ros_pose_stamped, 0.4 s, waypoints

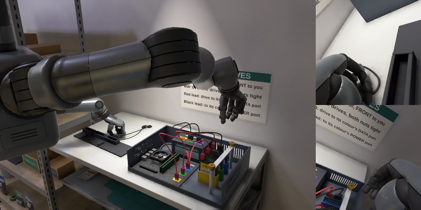R 671 -216 278, -4 13 -99, 98 17 -2, 26, tips 17 26 124, 25 68 124, 6 68 125, -13 40 67. L 511 391 -1, 0 0 -100, -87 49 0, 0, tips 18 -37 107, 24 -51 109, 6 -44 74, -13 -40 66. Base. Camera 10 -790 636, 51 79 -34, 83 -55 -3
right_pose: {position: {x: 0.6713, y: -0.2163, z: 0.2776}, orientation: {x: -0.642, y: -0.763, z: -0.036, w: 0.057}}
right_gripper: {position: 0.0258}
right_thumb: {thumb_x: 0.0167, thumb_y: 0.0257, thumb_z: 0.1239}
right_index: {index_x: 0.0254, index_y: 0.0680, index_z: 0.1243}
right_middle: {middle_x: 0.0056, middle_y: 0.0681, middle_z: 0.1245}
right_ring: {ring_x: -0.0131, ring_y: 0.0403, ring_z: 0.0666}
left_pose: {position: {x: 0.5108, y: 0.3912, z: -0.0013}, orientation: {x: 0.503, y: -0.864, z: -0.002, w: 0.001}}
left_gripper: {position: 0.0000}
left_thumb: {thumb_x: 0.0177, thumb_y: -0.0374, thumb_z: 0.1072}
left_index: {index_x: 0.0243, index_y: -0.0515, index_z: 0.1087}
left_middle: {middle_x: 0.0056, middle_y: -0.0438, middle_z: 0.0739}
left_ring: {ring_x: -0.0131, ring_y: -0.0397, ring_z: 0.0658}
base: {forward: 0.0000, left: 0.0000, turn_left: 0.000}

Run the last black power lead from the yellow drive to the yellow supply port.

right_pose: {position: {x: 0.6551, y: -0.1680, z: 0.2953}, orientation: {x: -0.642, y: -0.763, z: -0.035, w: 0.057}}
right_gripper: {position: 0.0262}
right_thumb: {thumb_x: 0.0169, thumb_y: 0.0255, thumb_z: 0.1230}
right_index: {index_x: 0.0251, index_y: 0.0681, index_z: 0.1243}
right_middle: {middle_x: 0.0056, middle_y: 0.0684, middle_z: 0.1245}
right_ring: {ring_x: -0.0131, ring_y: 0.0403, ring_z: 0.0667}
left_pose: {position: {x: 0.5096, y: 0.3922, z: -0.0003}, orientation: {x: 0.507, y: -0.862, z: -0.004, w: 0.001}}
left_thumb: {thumb_x: 0.0177, thumb_y: -0.0421, thumb_z: 0.1060}
left_index: {index_x: 0.0244, index_y: -0.0469, index_z: 0.1065}
left_middle: {middle_x: 0.0056, middle_y: -0.0439, middle_z: 0.0693}
left_ring: {ring_x: -0.0131, ring_y: -0.0398, ring_z: 0.0612}
base: {forward: 0.0001, left: 0.0000, turn_left: 0.001}
